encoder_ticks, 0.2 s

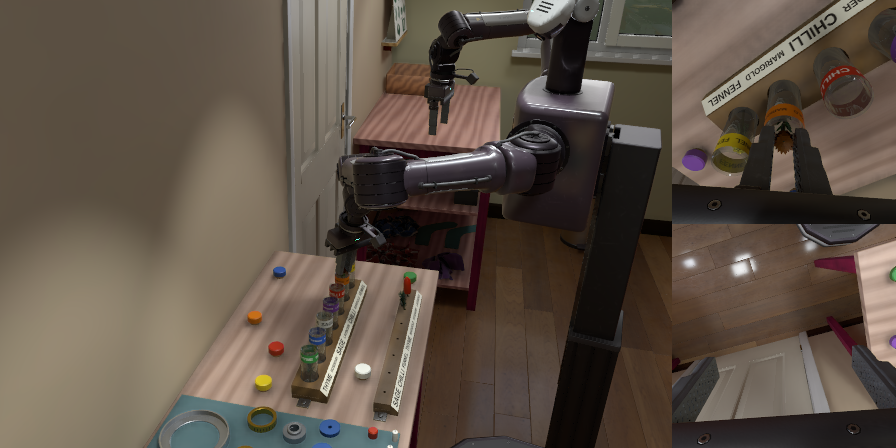R joints 162 56 -146 118 -84 34 135, 397 -320 367, 0 0 -100, 0 100 0, 110. L joints 91 45 -109 108 -63 -12 121, 482 156 124, 19 -9 -98, 49 87 1, 15. Torso joints 870. Base. Camera -45 1392 912, 36 -82 -44, -91 -41 1
3894,2689,386,3393,1090,2429,3586,110,3088,2559,811,3274,1336,1913,3429,15,870,0,0,2048

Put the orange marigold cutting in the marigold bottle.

3892,2689,385,3393,1091,2428,3586,110,3088,2559,810,3273,1337,1910,3429,14,869,0,0,2048
